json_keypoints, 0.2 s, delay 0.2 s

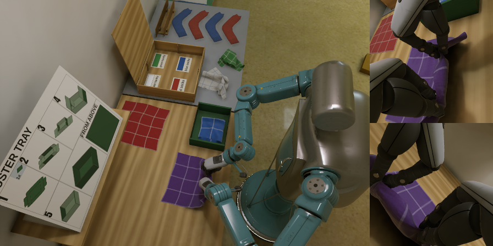R 452 148 76, 14 5 -99, 95 28 14, 0, tips 15 38 126, 21 51 126, 5 49 124. L 431 248 78, -13 13 -98, -71 68 18, 0, tips 15 -43 126, 22 -52 126, 6 -50 126. Base. Camera 438 618 1256, 13 -50 -85, -97 -25 0
{"right": {"points": [435.3, 142.4, 194.5, 442.2, 145.0, 74.3, 461.2, 150.6, 77.2], "thumb": [15.0, 38.1, 125.6], "index": [21.0, 50.7, 125.7], "middle": [4.7, 48.7, 124.4]}, "left": {"points": [447.2, 232.3, 195.5, 424.1, 254.3, 79.4, 438.4, 240.8, 75.8], "thumb": [15.4, -42.8, 125.6], "index": [21.7, -52.0, 126.1], "middle": [5.7, -50.0, 126.0]}, "base": [0.0, 0.0, 0.000]}

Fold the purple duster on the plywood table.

{"right": {"points": [420.2, 140.5, 179.0, 424.0, 141.4, 58.7, 443.3, 146.0, 61.0], "thumb": [19.2, 72.0, 109.8], "index": [18.8, 29.2, 115.9], "middle": [5.3, 40.7, 119.9]}, "left": {"points": [431.0, 236.8, 180.7, 409.9, 255.5, 63.7, 424.8, 242.5, 60.6], "thumb": [19.1, -76.7, 109.8], "index": [18.8, -29.3, 115.0], "middle": [5.0, -38.1, 119.2]}, "base": [0.2, 0.0, 0.000]}
